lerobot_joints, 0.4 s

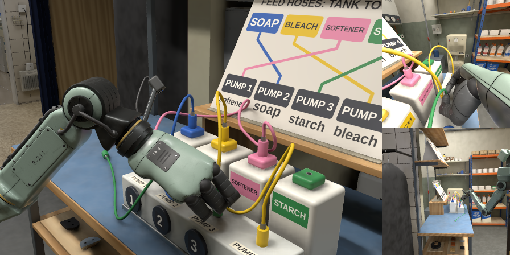R joints -7 28 109 -1 -85 53, 752 125 111, 35 51 -79, 83 -55 1, 0, tips 23 42 128, 25 66 130, 8 53 84, -14 48 74. Torso joints 547. Base. Camera 904 -453 443, -31 89 -32, 94 33 0
{"j1.pos": -7.4, "j2.pos": 27.5, "j3.pos": 108.6, "j4.pos": -1.4, "j5.pos": -84.5, "j6.pos": 53.4, "grip.pos": 0, "thumb_x.pos": 23.1, "thumb_y.pos": 41.6, "thumb_z.pos": 127.9, "index_x.pos": 25.3, "index_y.pos": 66.4, "index_z.pos": 129.8, "middle_x.pos": 8.0, "middle_y.pos": 52.6, "middle_z.pos": 83.9, "ring_x.pos": -13.7, "ring_y.pos": 48.5, "ring_z.pos": 74.5, "t1.pos": 546.5, "forward.pos": 0.0, "left.pos": 0.0, "turn_left.pos": 0.0}

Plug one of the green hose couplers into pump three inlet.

{"j1.pos": -8.1, "j2.pos": 25.0, "j3.pos": 107.5, "j4.pos": -2.9, "j5.pos": -78.9, "j6.pos": 52.8, "grip.pos": 0, "thumb_x.pos": 22.7, "thumb_y.pos": 49.4, "thumb_z.pos": 125.6, "index_x.pos": 25.7, "index_y.pos": 58.6, "index_z.pos": 126.8, "middle_x.pos": 8.0, "middle_y.pos": 52.7, "middle_z.pos": 78.6, "ring_x.pos": -13.7, "ring_y.pos": 49.8, "ring_z.pos": 69.7, "t1.pos": 545.9, "forward.pos": 0.0, "left.pos": 0.0, "turn_left.pos": 0.0}
